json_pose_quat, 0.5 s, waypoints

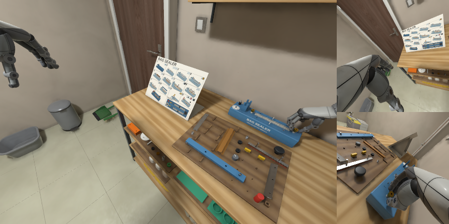R 616 -601 86, 3 3 -100, 53 85 4, 21, tips 15 32 135, 26 69 136, 7 69 135, -11 43 71. L 471 398 415, 0 0 -100, -100 0 0, 104, tips 9 10 133, 25 -112 135, 6 -113 135, -11 -113 131. Base. Camera 138 4 569, 76 5 -65, 6 -100 0
{"right": {"position": [0.616, -0.601, 0.086], "rotation": [0.010, 0.273, 0.962, 0.020], "gripper": 0.021, "thumb": [0.015, 0.032, 0.135], "index": [0.026, 0.069, 0.136], "middle": [0.007, 0.069, 0.135], "ring": [-0.011, 0.043, 0.071]}, "left": {"position": [0.471, 0.398, 0.415], "rotation": [0.000, -0.707, 0.707, 0.001], "gripper": 0.104, "thumb": [0.009, 0.010, 0.133], "index": [0.025, -0.112, 0.135], "middle": [0.006, -0.113, 0.135], "ring": [-0.011, -0.113, 0.131]}, "base": [0.000, 0.000, 0.000]}

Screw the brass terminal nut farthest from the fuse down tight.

{"right": {"position": [0.617, -0.601, 0.085], "rotation": [0.008, 0.274, 0.962, 0.019], "gripper": 0.008, "thumb": [0.016, 0.035, 0.134], "index": [0.026, 0.059, 0.135], "middle": [0.007, 0.061, 0.135], "ring": [-0.011, 0.044, 0.071]}, "left": {"position": [0.472, 0.398, 0.414], "rotation": [-0.001, -0.707, 0.707, 0.001]}}
